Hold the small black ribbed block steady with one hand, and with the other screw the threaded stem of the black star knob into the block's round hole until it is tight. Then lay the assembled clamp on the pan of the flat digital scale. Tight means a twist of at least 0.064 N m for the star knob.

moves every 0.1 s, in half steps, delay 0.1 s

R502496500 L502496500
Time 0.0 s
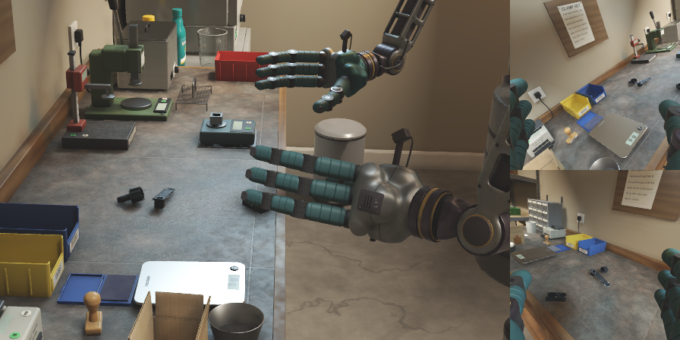C523 R529671779420507440440487579202t500381732i537616735m500616735r463616735e651570858 L523652588423507563561537570202t500620732i537383734m500383734r463383734e629543551

Ri500504499r500504499
Ri500517493r500517493
Ri500528487r500528487
Ri500537478r500537478
Ri500527482r500527482
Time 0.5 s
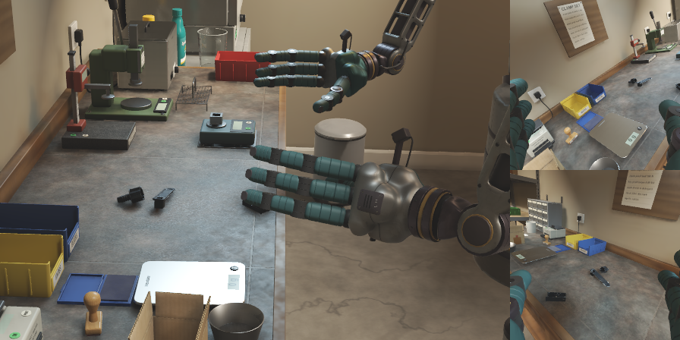C523 R529671779420507441440487579202t500381732i537650718m500616735r463650718e651570857 L523652588423507563561537570202t500620732i537383734m500383734r463383734e629542551

Ri500519485r500519485
Ri500510491r500510491
Ri500506495r500506495
hold
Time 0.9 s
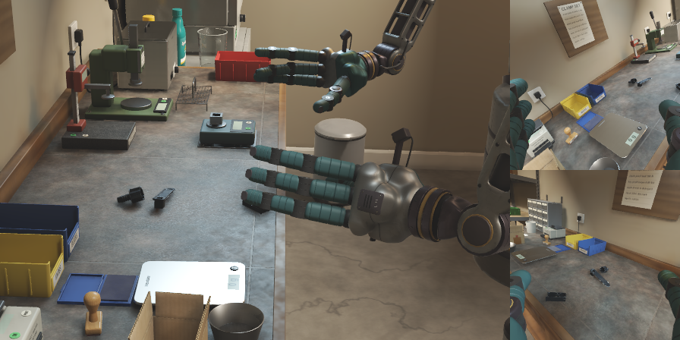C523 R529671779420507441440487579202t500380732i537663707m500616735r463663707e651570857 L523652588423507563561537570202t500620732i537383734m500383734r463383734e629542551

Li500497499r500497499
Li500483493r500483493
Li500472487r500472487
Li500463478r500463478
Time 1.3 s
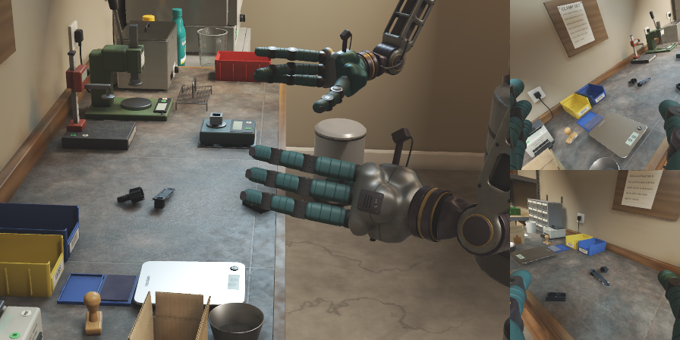C523 R529671779420507440440487579202t500381732i537664706m500616735r463664706e651570857 L523652588423507563561537570202t500620732i537368728m500383734r463368728e629542551

hold
Li500480485r500480485
hold
hold
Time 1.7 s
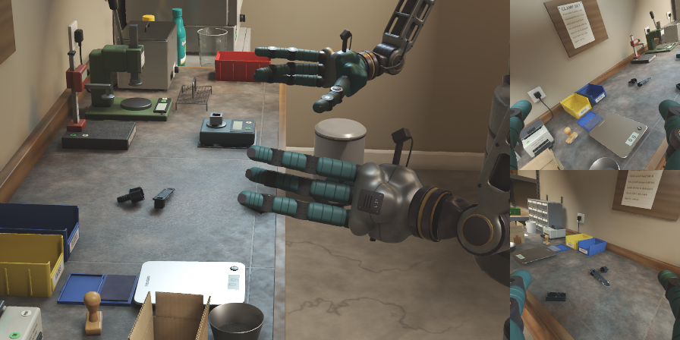C523 R529671779420507440440487579202t500381732i537664706m500616735r463664706e651570857 L523652588423507563561537570202t500620732i537337708m500383734r463337708e629542551

L502498502t500499500i500499499m500501500r500499499
Rt500506500m500494500 L501502514507500490500t500494500m500506500
Rt500512500m500489500 L500506530513498481500t500488500m500512500
Rt500511500m500489500 L499510548520496469500t500489500m500512500
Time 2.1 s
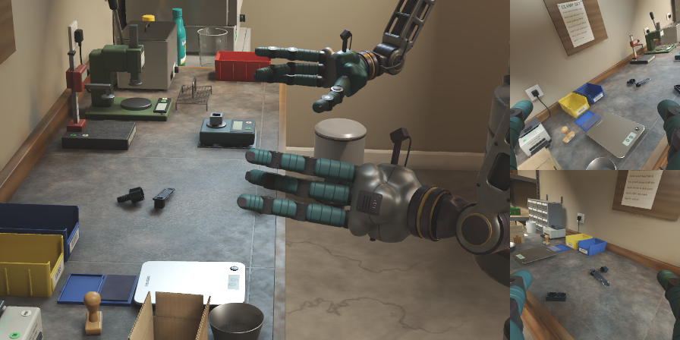C523 R529670779420507441440487579195t500387732i537664706m500610735r463664706e651570857 L523653591423508564563530572195t500613732i537338709m500390735r463338709e628542552

Rt500509499m500489499 L498514558525496464500t500490500m500511500
Rt500507499m500489499 L497514566529494458500t500493500m500511500
R502498500t500506500m500489500 L499518568529494456500t500494500m500511500
Rt500507500m500488500 L497518568529492454500t500494500m500511500
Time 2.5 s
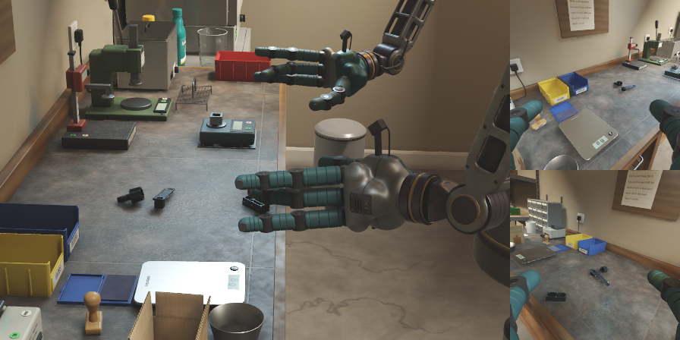C523 R529671779420507441440487579170t500397732i537664706m500595734r463664706e651570858 L522657604424517563563496577170t500603733i537338709m500405735r463338709e625537557

Rt500507500m500487500 L497518568529492454500t500493499m500511500
Rt500508500m500488500 L497516570527490456500t500492499m500511500
Rt500508500m500488500 L497516570527488456500t500492499m500511500
Rt500508500m500487500 L497516570527486456500t500492500m500512500
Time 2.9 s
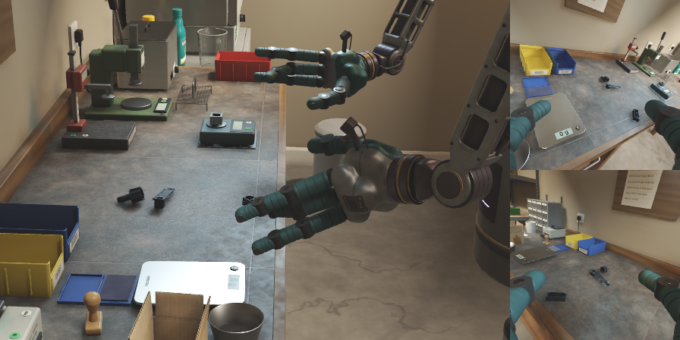C523 R529671779420507441440487579144t500407732i537664706m500579734r463664706e651570858 L521662620427529562547456576145t500593732i537338709m500420735r463338709e622532562

Rt500509500m500488500 L497518568527486456500t500491500m500512500
Rt500510500m500488500 L497518568525484456500t500491500m500512500
Rt500510499m500488500 L497518570525484456500t500490500m500512500
Rt500510499m500488500 L497516570525482456500t500490500m500512500
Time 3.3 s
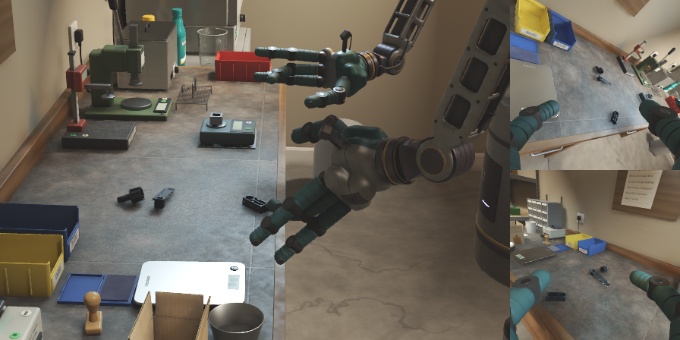C523 R529671779420507441440487579118t500417732i537664706m500564734r463664706e651570858 L520667634431540561519430568120t500583732i537338709m500435735r463338709e618528568

Rt500510500m500488500 L495518568525480458500t500490500m500512500
Rt500511500m500488500 L495518568525478458500t500490500m500512500
Rt500511500m500488500 L497518568525478458500t500490500m500512500
Rt500510500m500488500 L497518568523476458500t500490500m500512500
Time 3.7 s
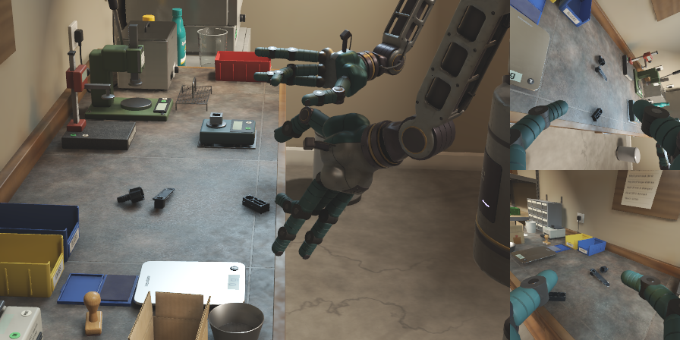C523 R529671779420507441440487579095t500428732i537664706m500551734r463664706e651570858 L519671647435548559489418556098t500573732i537338709m500447735r463338709e613527573

Rt500512500m500495500 L497518568521476457500t500489500m500512500
Rt500512500m500495500 L497518570521474459500t500488500m500511500
Rt500512500 L495516568521472459500t500488500m500505500e468504526
Rt500512500 L495518568521470459500t500488500m500503500
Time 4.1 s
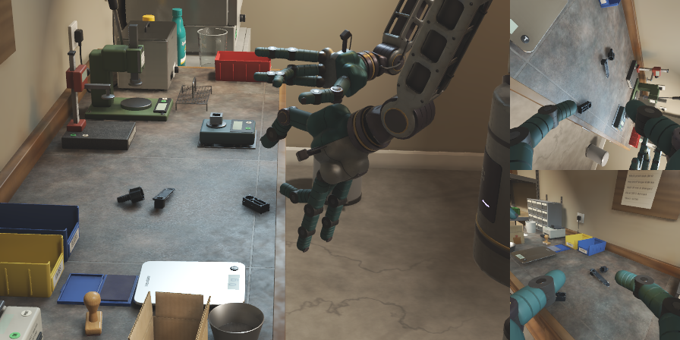C523 R529671779420507441440487579073t500442732i537664706m500543734r463664706e651570857 L517677663441559555451419533071t500559732i537338709m500460735r463338709e607527579

Rt500512500 L495516566521470459500t500488500
Rt500501500m500499500 L495518568521470461500t500488500
Rt500503499i500497503m500492498r500497503 L495518568519468461500t500488500m500501500
Rt500502500i500500501m500500501r500500501 L495518568517466461500t500496499i500499499m500507498r500499499
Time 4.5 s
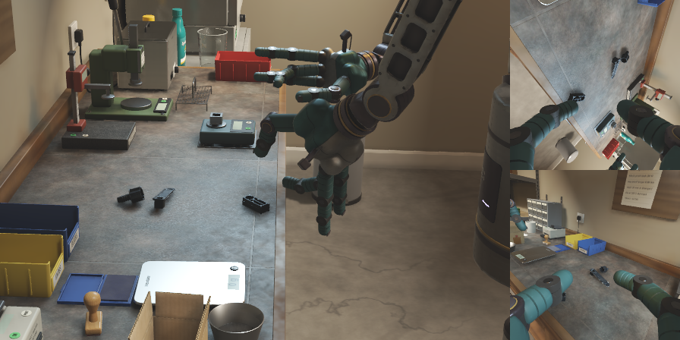C523 R529671779420507441440487579065t500448732i537664707m500541734r463664707e651570858 L516681675446566553427432511058t500547732i537338709m500461735r463338709e599528586

Rt500505500m500502500 L497516568517466463500t500498500i500498498m500501500r500498498
Rm500504501 L497518568515466463500t500498500m500501500e452490585
Rt500500501m500501500 L495518566515464463500t500492498i500500499m500508498r500500499e453484601
Rt500504499i500499500m500491498r500499500 L493518568513462463500t500498500i500497497m500498500r500497497e458482609
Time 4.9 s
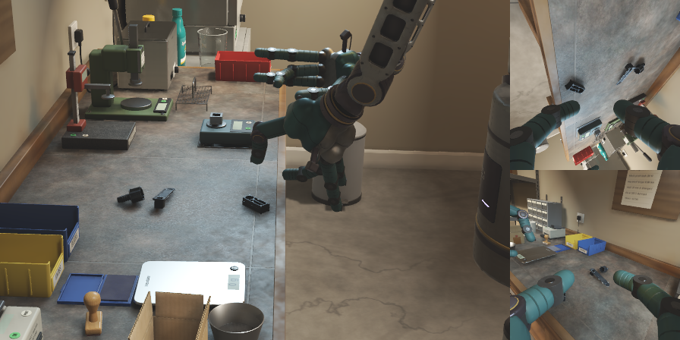C523 R529671779420507441440487579062t500452732i537661709m500542734r463661709e651570858 L515686690453573549412455483050t500543732i537340711m500465734r463340711e590526600

Rt500502500i500503497m500501500r500503497 L493518566513460463500t500498500i500494494r500494494e462486612
Rt500504499i500503497m500497499r500503497 L495518566511460465500t500501501i500494494r500494494e468488612
Rt500501500i500504496m500505501r500504496 L495518564510460467500i500494494r500494494e470490612
Ri500506494r500506494 L493524564508462467500i500494494r500494494e470498614
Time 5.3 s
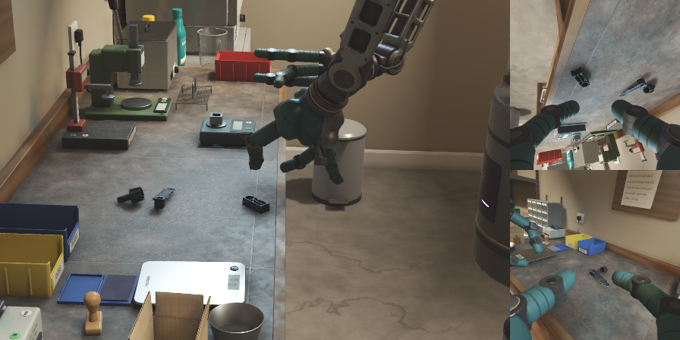C523 R529671779420507441440487579058t500454731i537657713m500540734r463657713e651570857 L514692705461581544414485451052t500542732i537343713m500462734r463343713e583525620

Ri500506494r500506494 L492530562506464470500i500493494r500493494e468508608
Ri500507494r500506494 L490538549504472478500e467520592
Rr500507494 L494544534503482488500e467530572
Ri500506494 L492548522500492494500e466536554
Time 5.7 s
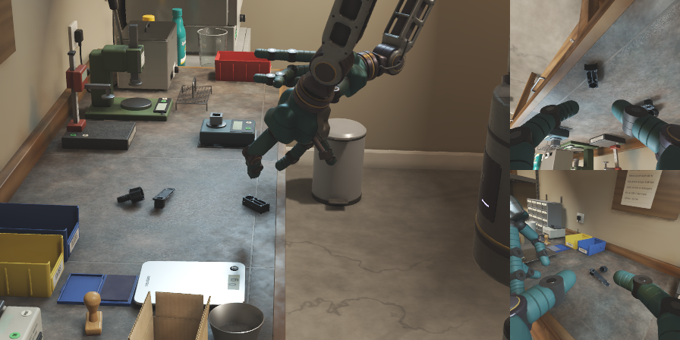C523 R529671779420507441440487579060t500454731i537661710m500542734r463657713e651570857 L512699715466584541422499437052t500542732i537336707m500462734r463336707e577528637

L493550514500496498500e467540546
Ri500502498 L493544510e471536540
Ri500506494 L496536506e477532534
Ri500506494 L500518502e488518523
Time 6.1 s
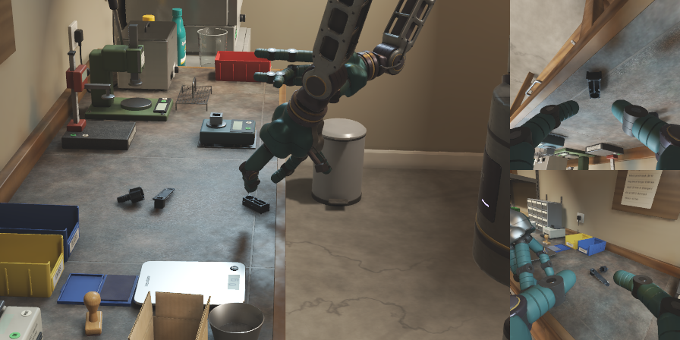C523 R529671779420507441440487579060t500454731i537660711m500542734r463664707e651570857 L510709718466585541424501436052t500542732i537336707m500462734r463336707e572535644

Ri500506494
hold
Ri500506494 L502496496
Ri500506494
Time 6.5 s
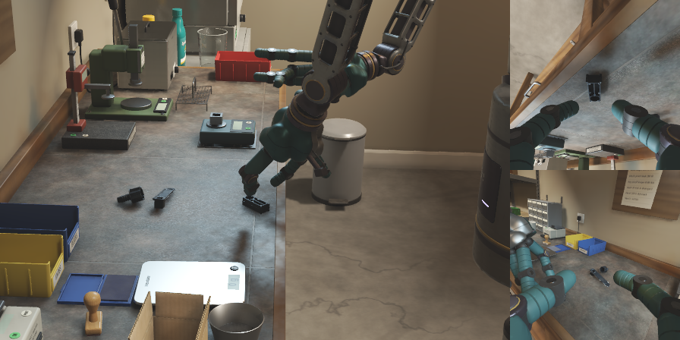C523 R529671779420507440440487579060t500454731i537659711m500542734r463664707e651570857 L510710718466585541424500436052t500542732i537336707m500462734r463336707e571535645

hold
hold
R504494496 L504494496
R504492494
L502494496
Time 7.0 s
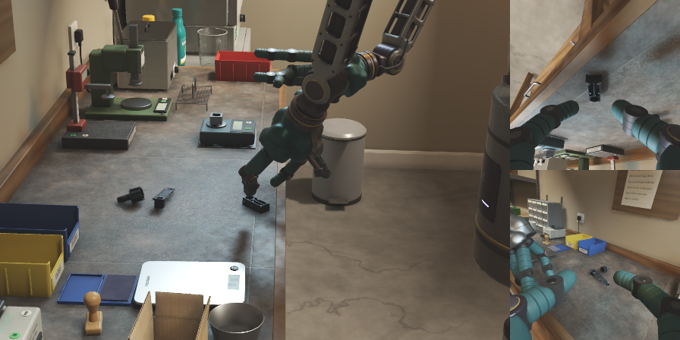C523 R529670779420507440440487579060t500454731i537659711m500542734r463664707e651569857 L510709718466585541424500436052t500542732i537336707m500462734r463336707e572535645

hold
hold
hold
R489500491512500503500 L502506498507498509500t500496500m500504500
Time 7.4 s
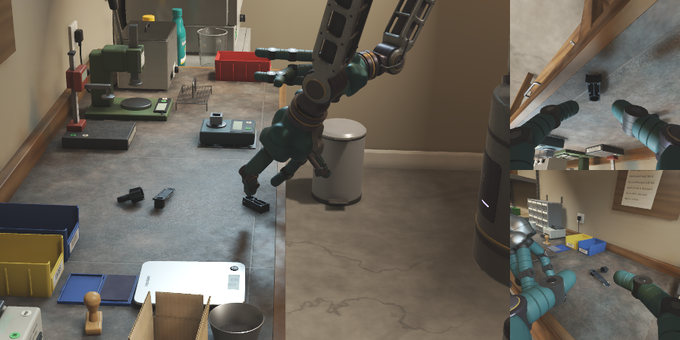C523 R529670779420507440440487579060t500454731i537659711m500542734r463664707e651569857 L510709718466585541424500436052t500542732i537336707m500462734r463336707e572535645

R475502482526498508500 L504514498515498517500t500495499i500501501m500506499r500502501e480532505
R456504469539496511500 L506526498524496524500t500498500i500500499m500501500r500500499e467550514
R444506466551496512500 L506528502530496528500t500497499i500501500m500504499r500500499e457572511
R433508459559494514500 L506530502532496530500t500491498i500504503m500512497r500506505
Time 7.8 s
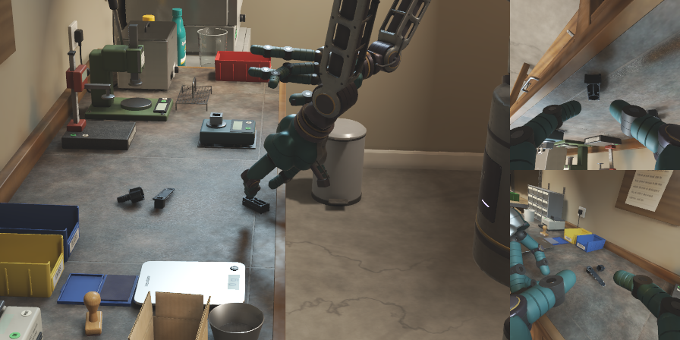C523 R521672774421516441440464572060t500454731i537659711m500542734r463664707e646567855 L510713718453573551425499433045t500538731i537340710m500465734r463337707e566543647

R429510457565492515500 L506530500530496530500t500499500i500496496m500501500r500499500
R427508453567490513500 L504526498526496526500t500495499i500496497m500506499r500503503
R429508455567488513500 L506524500521498520500t500504501i500488490m500493502r500496497e463600459
R431508455563486511500 L504520500513500513500t500503501i500494494r500498498e475578462
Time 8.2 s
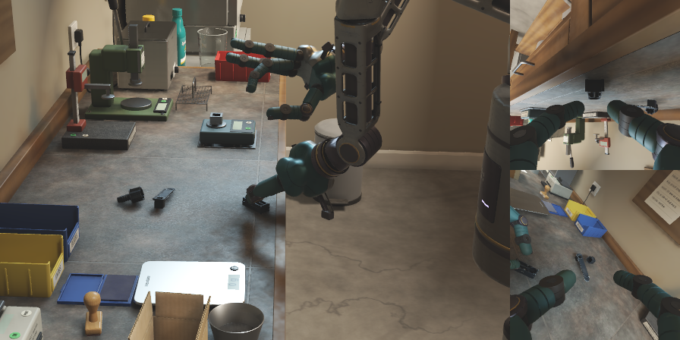C523 R507676767422531445441434547060t500454731i537659711m500542734r463664707e633561849 L510718719442555560427498431035t500534731i537342712m500471733r463339709e558563641

R435510457561484510500 L504516500508500507500i500496496m500494502
R448504466550488508500 L502510498i500498498
R465502479534492504500 L502506498i500496496r500497497
R477500486524494502500 L502504498i500494494
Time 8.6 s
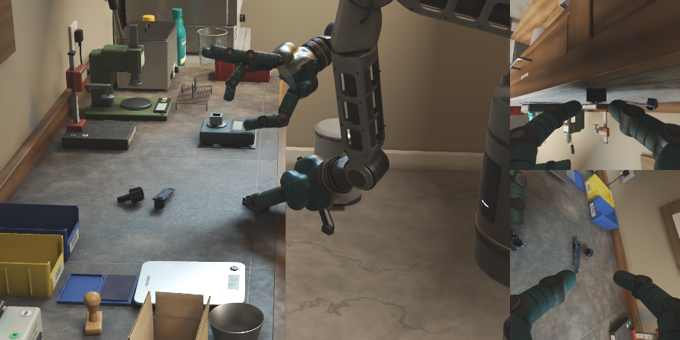C523 R494679760425545451444418511060t500454731i537659711m500542734r463664707e619553838 L510722719440550562428498431043t500537732i537340710m500465735r463339710e556570638

R479500486522494502500e452466448 L504502500i500495495r500495495
R477502482522494502500e437452427 L502502498i500494494
R475502482522494502500e430444411 L500504496
R475500482524492502500e433446403 L500502496r500495495
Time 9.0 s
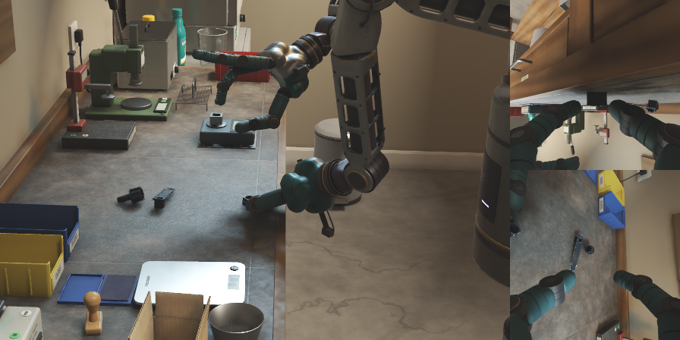C523 R490680757427550453445417498060t500454731i537659711m500542734r463664707e609544826 L510723719440550562428498431043t500537732i537340711m500465735r463339710e555571638

R475502480526490502500e437450401
R473500482526490502500e439456397
R471500482526492502500e441460394
R473502480526492502500e446466392
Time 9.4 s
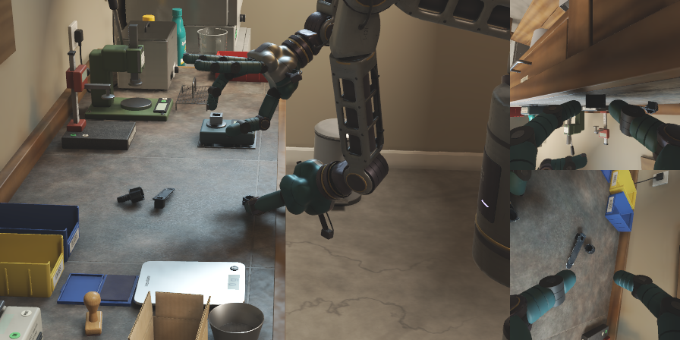C523 R484682754429556457448417478060t500454731i537659711m500542734r463664707e598535808 L510723719440550562428498431043t500537732i537340711m500465735r463339710e555572638

R469504478528490502500e446470388
R466504478532486500500e448476382 L502496498
R462504475534484500500e451480378
R462504473534486502500e456486379
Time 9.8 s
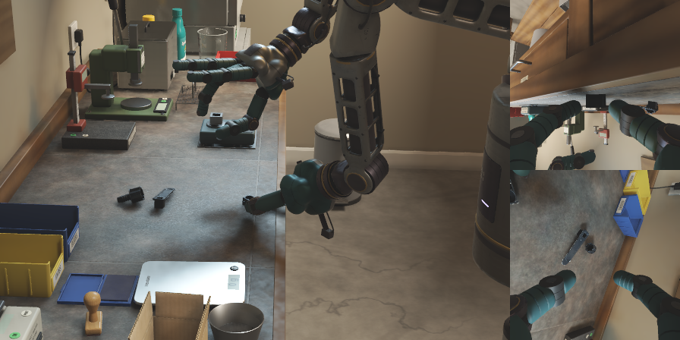C523 R478683751432562460453422460060t500454731i537659711m500542734r463664707e588530786 L510723719440550562428498431043t500537732i537340711m500465735r463339710e555572638

R452508469540480503500e455496372
R439512460550472502500e455506366
R425512453558466502500e456516359
R423512450560464500500e459526369
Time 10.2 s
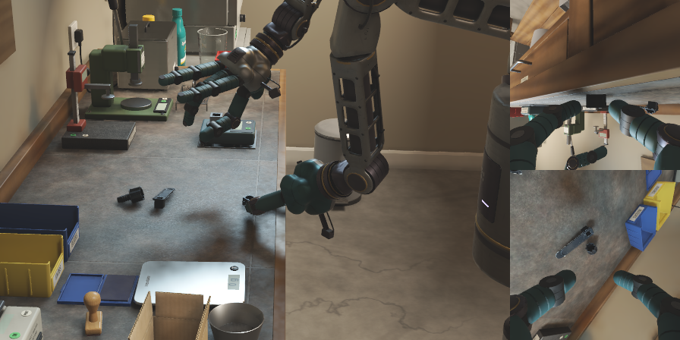C523 R467686744438571467464437431060t500454731i537659711m500542734r463664707e580530763 L510723719440550562428498431043t500537732i537340711m500465735r463339710e555572638

R427512455554464500500e459536365
R431508461550464500500e462546355
R435512461546464499500i500506494
R433518459544464499500
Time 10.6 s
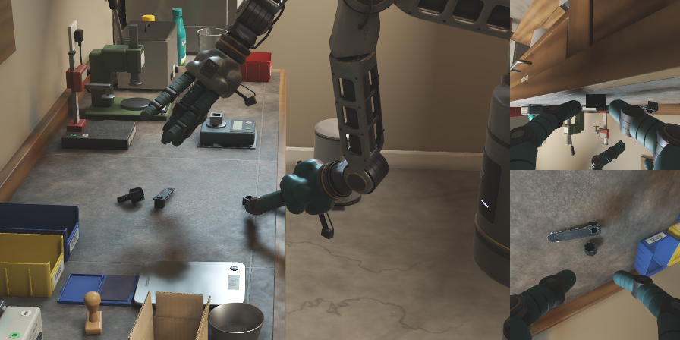C523 R451690736448583479490470405060t500454731i537659711m500543734r463664707e573538735 L510723719440550562428498431043t500537732i537340711m500465735r463339710e555572639

R436530463540468499500
R450542470530476498500
R465550481520486499500i500506494
R477556490510492503500
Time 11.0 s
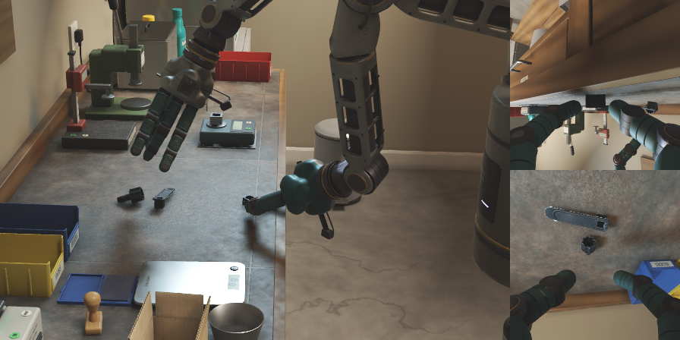C523 R440697730455589489509492401060t500454731i537658712m500543734r463664707e568554717 L510723719440550562428498431043t500537732i537340711m500465735r463339710e555572639

R484554495
R490550499502500504500i500506494
R494538500
R500520502
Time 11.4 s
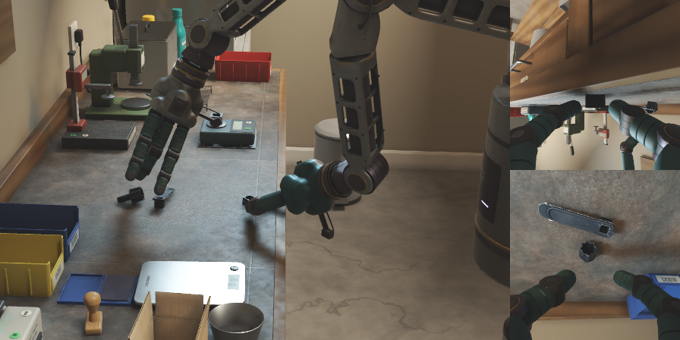C523 R436707728454588490511494401060t500454731i537657713m500543734r463664707e564563717 L510723719440550562428498431043t500537732i537340711m500465735r463339710e555571638

Ri500507494
Ri500507494
hold
Ri500503497
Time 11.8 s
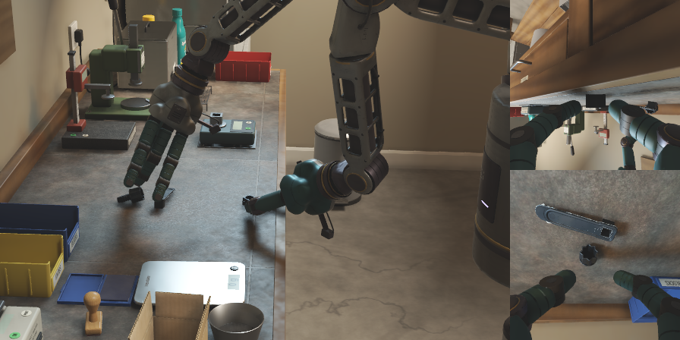C523 R436708729454588490510494401060t500454731i537662708m500543734r463664707e564563718 L510723719440550562428498431043t500537732i537340711m500465735r463339710e555572638

hold
R504498502
R504498504i500504497 L502496502
hold
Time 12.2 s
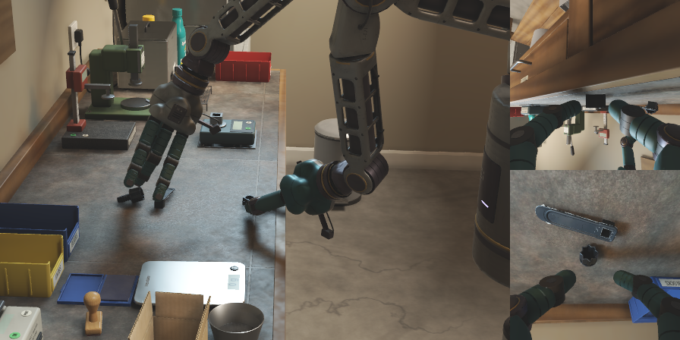C523 R436708729454588490510494401060t500454731i537661710m500543734r463664707e564563718 L510723719440550562428498431043t500537732i537340711m500465735r463339710e555572638

hold
Ri500502498
hold
Rm500499500 Lt500499500i500496496m500502500r500496497
R500510502500502500500t500501500i500501499m500498499 L502500500t500493500m500507500
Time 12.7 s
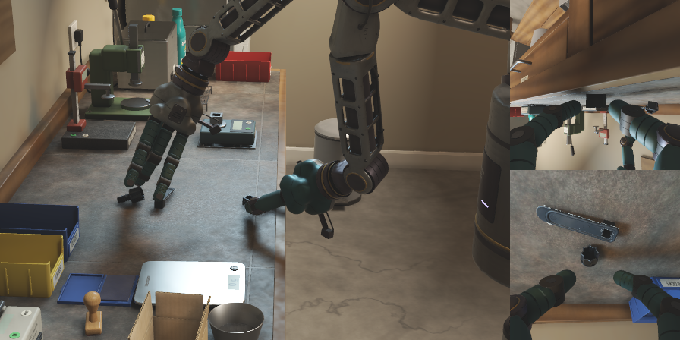C523 R436708729454588490510494401060t500454731i537662709m500543734r463664707e564563718 L510723719440550562428498431043t500537732i537340711m500465735r463339710e555572639

R496526506500506500500t500505499i500499501m500492498r500497502e489544489 L502504500t500489500m500512500
R493542508500508500500t500502500i500502498m500499500r500500499e485558487 L500508500t500489500m500512500
R490544505500508500500t500503500i500501499m500495500r500499500 L500508500t500499500m500503499
R492538505500508502500t500500501i500503497m500503501r500503498 L500504500t500493498i500497498m500511496r500505505
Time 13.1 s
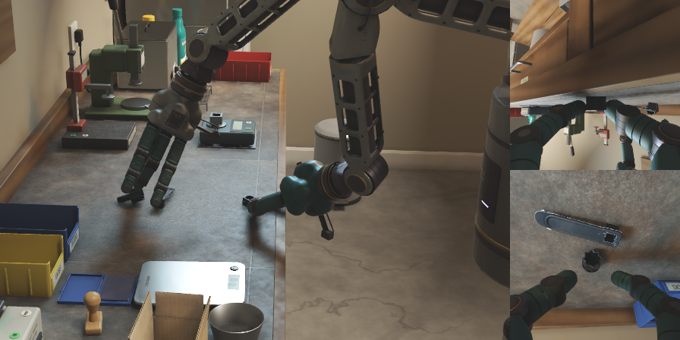C523 R435716730454589492506494400053t500457731i537661710m500539734r463662708e562571716 L510725719440550562428498431023t500527732i537342712m500476735r463336707e555573639

R494530504i500504496 Lt500487495i500502501m500521491r500510508
R496526502i500505495 Lt500482493i500507506m500528488r500510508
R494522500 Li500510508m500526489r500510508
R496514500i500506495 Lt500482493i500510508r500510507
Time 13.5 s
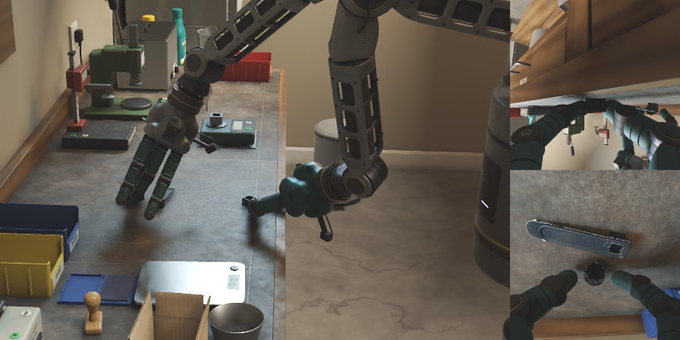C523 R433722731453588493504494400055t500457732i537660710m500540734r463665706e560577717 L510725719439550562428498431019t500526731i537347716m500479733r463347715e555574639

Li500510507r500511507
Rt500499500i500504496 Li500507505r500511507
Li500505503r500511507
Ri500499500 Li500505503r500511506
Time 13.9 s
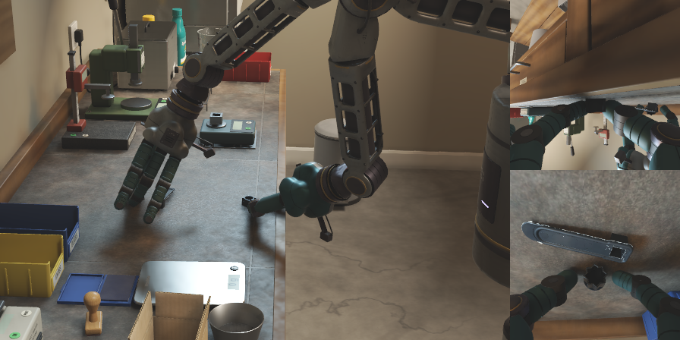C523 R432723731453588493504494400055t500457732i537665706m500540734r463664706e560578717 L510725719439550562428498431019t500526731i537357723m500479733r463360724e555574639

Lt500483494r500511506
Li500505503r500509504
Rt500504500m500496500 Li500505503r500509504
R504500500t500509500m500491500
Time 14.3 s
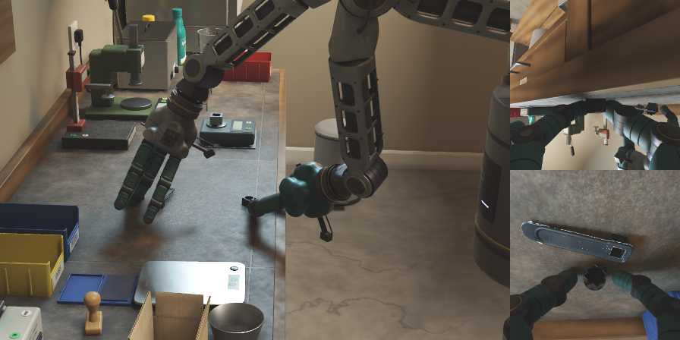C523 R432723731453588493504494400055t500457732i537664706m500540734r463664706e560578717 L510725719439550562428498431019t500526731i537362726m500479733r463371730e555574639

R504500500498502500500t500511500m500489500
R504502498t500511500m500489500 Li500503501
Rt500512500m500490500
Rt500503499i500499501m500496499r500499501
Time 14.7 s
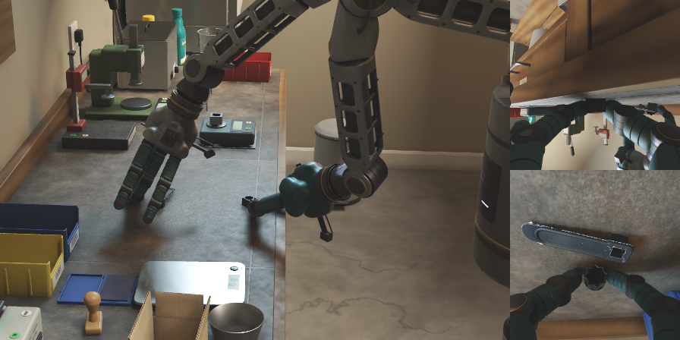C523 R432723731453588494503494400033t500467732i537664706m500529735r463664706e560578717 L510725719439550562428498431019t500526731i537367729m500479733r463376732e555574639

Rt500506498i500497504m500489496r500495504 Li500504502
Rt500511495i500493506m500480492r500490508 Li500505502
Rt500514495i500490508m500478492r500490508
Rt500516495i500490508m500478492r500490508 Li500504502
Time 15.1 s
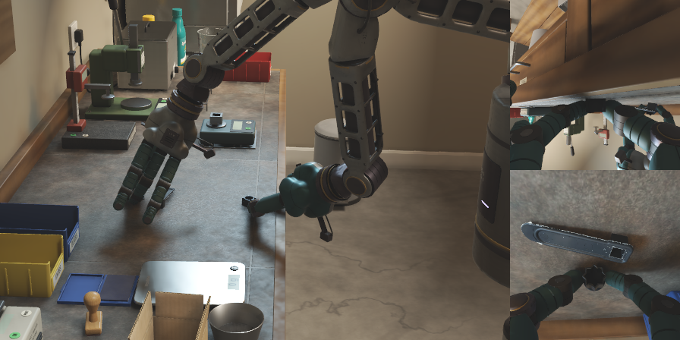C523 R432723731453588494503494400031t500468731i537659711m500527734r463657712e560578716 L510725719439550562428498431019t500526731i537371730m500479733r463376732e555574639

Ri500490507m500478492r500490507 Li500504502
Ri500490507r500489507
Ri500489507r500489507
Ri500489507r500489507
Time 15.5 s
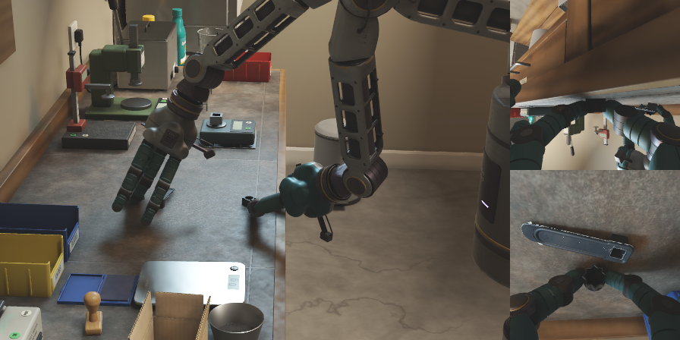C523 R432723731453588494503494400030t500468731i537645721m500527734r463643722e560578716 L510725719439550562428498431019t500526731i537375732m500479733r463376732e555574639

R504484498i500489506r500489506
R504466498i500489506r500489506
R504442500498502498500i500489506r500491505e507480488
R510432503494504496500t500514496i500491505m500479493r500491504e509476487
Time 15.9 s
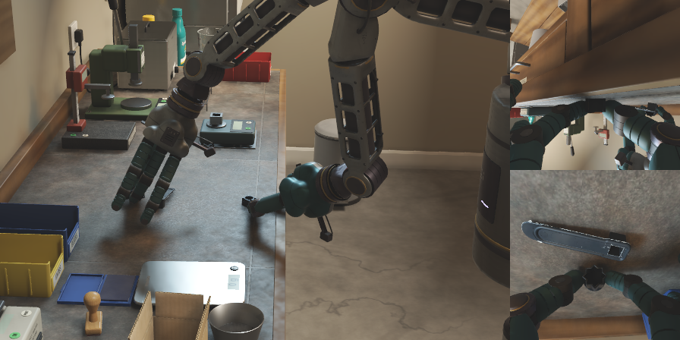C523 R433720730453588493503494400030t500469731i537633727m500527734r463631729e561574716 L510725719439550562428498431019t500526731i537375732m500479733r463376732e555574639

R520436505485512489500i500492504m500479492e506476502
R537452515473522480500t500515495m500477492e500482524
R551464520464530471500e493492540
R561472522458534465500
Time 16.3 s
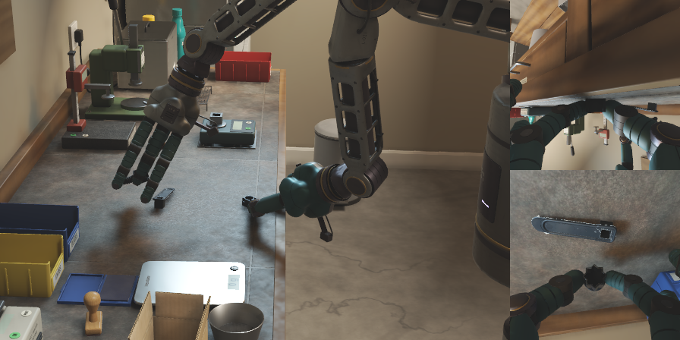C523 R439708732461591485487478403030t500469731i537624732m500527734r463624732e563566719 L510725719439550562428498431019t500526731i537375732m500479733r463376732e555574639

R565474523459536461500
R567476523459538457500
R567476521461538455500
R567478523463538453500
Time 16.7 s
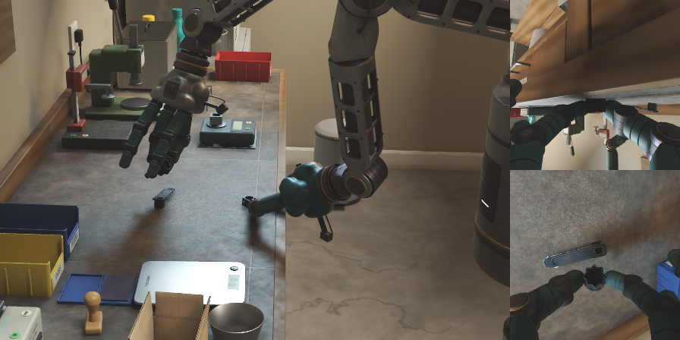C523 R451704735477592469459462417030t500469731i537624732m500527734r463624732e561565730 L510725719439550562428498431019t500526731i537375732m500479733r463376732e555574639

R567480521466536449500e479552569
R567480521468536448500e479560569
R567480519470534446500e479568573
R569480521470534446500e483568575
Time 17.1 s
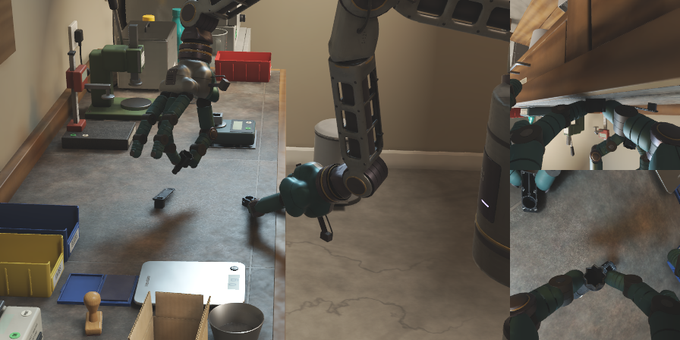C523 R465700738496588452427465442030t500469731i537624732m500527734r463624732e559571742 L510725719439550562428498431019t500526731i537375732m500479733r463376732e555574639

R567482519474530446500
R563486517476528448500
R554500504481520457500
R548520495486514469500
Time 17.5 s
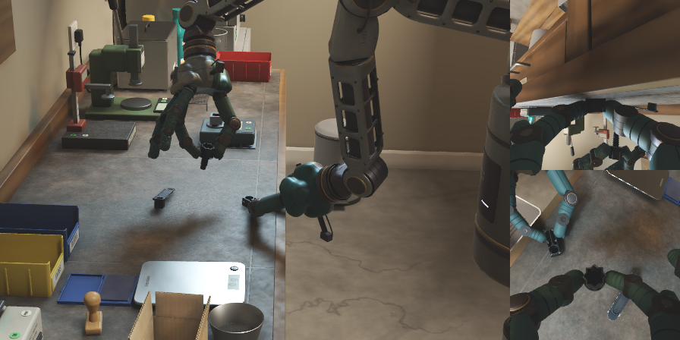C523 R477697741513577438407487465030t500469731i537624732m500527734r463624732e557579753 L510725719439550562428498431019t500526731i537375732m500479733r463376732e555573639

R537532485493506483500
R525532484496502494500
R515518487
Rt500511497m500482494r500499500
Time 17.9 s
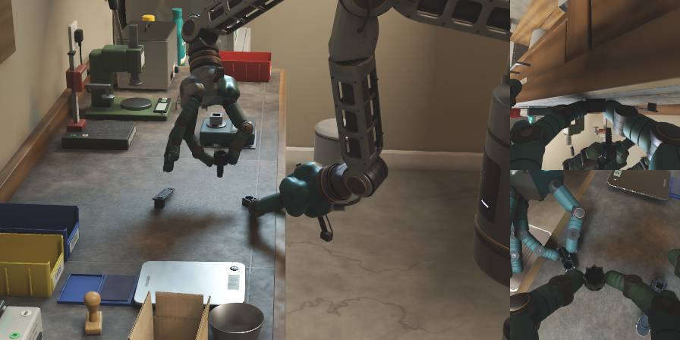C523 R484703738518572433405495469030t500469731i537624732m500527734r463624732e556583754 L510725719439550562428497431019t500526731i537375732m500479733r463376732e555573639

R502496500t500511496
R502496500t500508498i500498501m500487496
Rt500506498i500499500m500490497
Rr500501500
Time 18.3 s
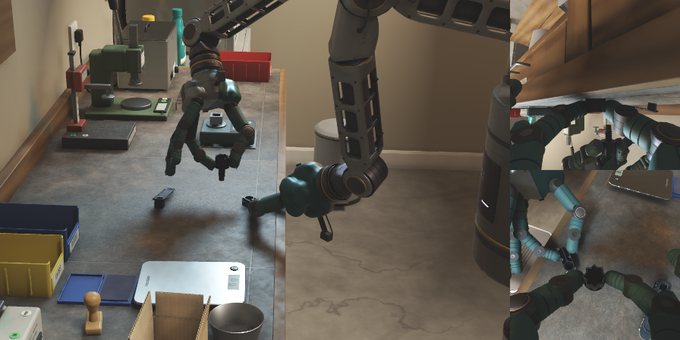C523 R484704738518572433405495469031t500468732i537623732m500528734r463623732e556584754 L510725719439550562428498431019t500526731i537375732m500479733r463376732e555574639

Ri500501500
R502494498
hold
hold
hold
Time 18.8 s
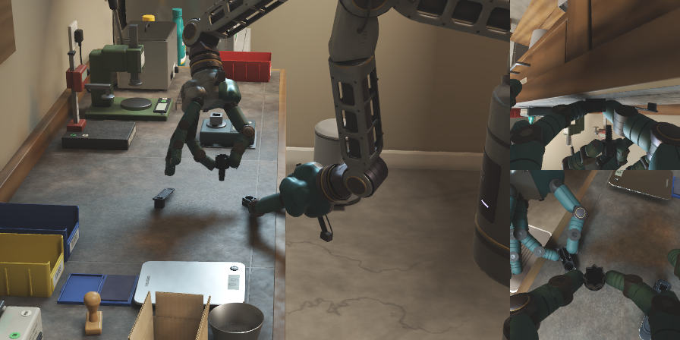C523 R484704738518572433405495469032t500468732i537624733m500528734r463624732e556583753 L510725719439550562428498431019t500526731i537375732m500479733r463376732e555574639

R519502493
R535504486500500498500e500494478
R545506481
R548506479502500498500t500508498m500487496
R548508479t500510497m500485495r500501500
